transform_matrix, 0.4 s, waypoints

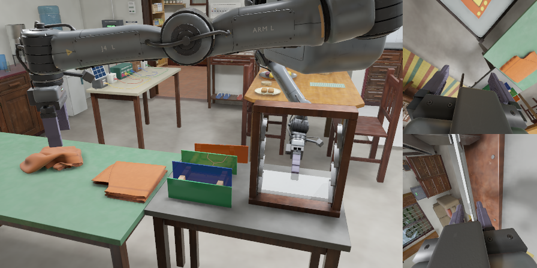R -117 -211 878, 37 67 -64, -32 -56 -77, 32. L 666 16 1233, 0 0 -100, 0 -100 0, 94. Base. Camera 476 779 1527, -19 -90 -40, -98 22 -2
right matrix: 0.871 -0.319 0.374 -0.117 -0.491 -0.558 0.669 -0.211 -0.005 -0.766 -0.643 0.878; gripper: 0.032
left matrix: 1.000 0.000 0.000 0.666 0.000 -1.000 0.000 0.016 0.000 0.000 -1.000 1.233; gripper: 0.094
base: 0.000 0.000 0.000

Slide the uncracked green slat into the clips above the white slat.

right matrix: 0.870 -0.380 0.313 -0.014 -0.492 -0.663 0.564 -0.315 -0.007 -0.645 -0.764 0.907
left matrix: 1.000 0.000 0.000 0.667 0.000 -1.000 0.000 0.016 0.000 0.000 -1.000 1.233
